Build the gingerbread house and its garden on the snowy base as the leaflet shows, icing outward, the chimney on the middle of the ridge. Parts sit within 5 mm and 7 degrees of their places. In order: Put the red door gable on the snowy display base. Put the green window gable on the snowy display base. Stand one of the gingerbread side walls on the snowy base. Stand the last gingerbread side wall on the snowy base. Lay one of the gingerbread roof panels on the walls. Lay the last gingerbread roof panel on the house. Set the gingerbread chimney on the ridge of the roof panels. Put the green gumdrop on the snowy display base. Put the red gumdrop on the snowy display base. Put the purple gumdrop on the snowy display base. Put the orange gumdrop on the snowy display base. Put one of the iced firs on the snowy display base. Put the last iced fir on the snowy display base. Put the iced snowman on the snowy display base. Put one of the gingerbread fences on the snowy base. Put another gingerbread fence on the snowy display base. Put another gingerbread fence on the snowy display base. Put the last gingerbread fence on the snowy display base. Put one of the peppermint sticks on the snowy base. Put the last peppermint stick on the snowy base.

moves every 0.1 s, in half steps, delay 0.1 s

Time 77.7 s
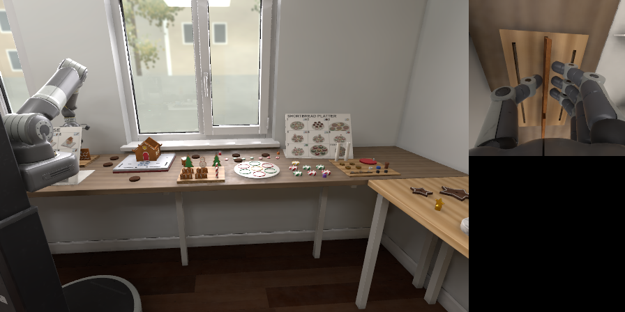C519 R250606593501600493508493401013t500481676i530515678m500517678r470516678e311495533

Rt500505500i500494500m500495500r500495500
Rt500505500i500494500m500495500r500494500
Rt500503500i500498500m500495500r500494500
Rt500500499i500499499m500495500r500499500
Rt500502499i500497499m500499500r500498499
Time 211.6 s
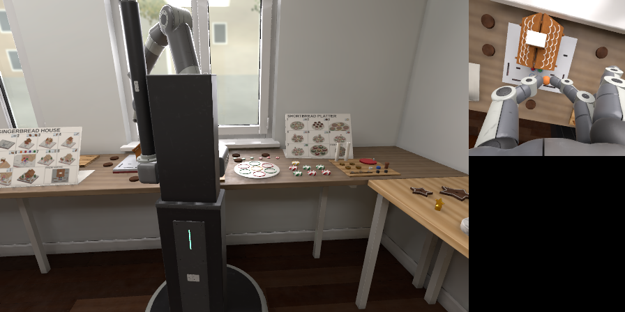C519 R378566579494595530598500521011t500481676i530612667m500515678r470610668e446452500

B538498431
R502500500 B535498437
B530498447
B523499458
B516499472
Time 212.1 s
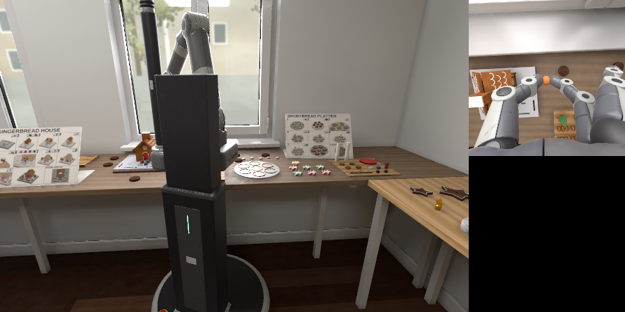C519 R414566616501595531600500496011t500481676i530612667m500515678r470610668e460452522

R496498495 B508499485
R495498498 B500500493
B491500491
B483500482
B474500472
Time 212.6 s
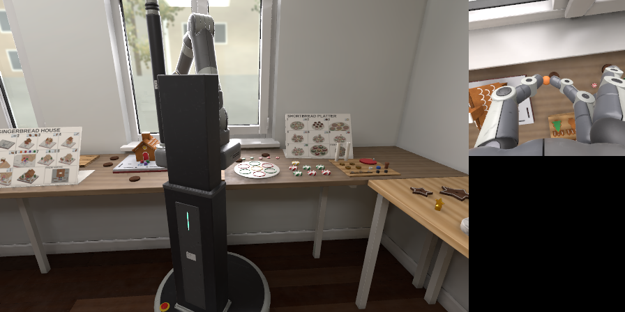C519 R424566621503595530599500489011t500481676i530612667m500515678r470610668e463452523

R504500498 B466501462
B459501453
B452502447
B446503440
B442503436
